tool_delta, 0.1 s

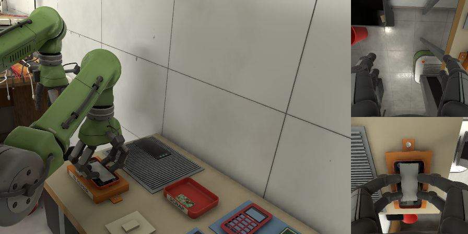R -140 429 612, 0 100 0, -74 0 -68, 26, tips 19 -21 130, 18 21 130, -18 21 130, -18 -21 130. L -322 379 818, 0 100 0, 68 0 -73, 126, tips 18 74 147, 18 -74 147, -18 -74 147, -18 74 147. Base. Camera 1205, 4 40 92, 99 -10 0

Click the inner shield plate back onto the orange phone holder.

R500500504500500500485t500504498i500492497m500492497r500508497 L500500500500500500500 B500500500
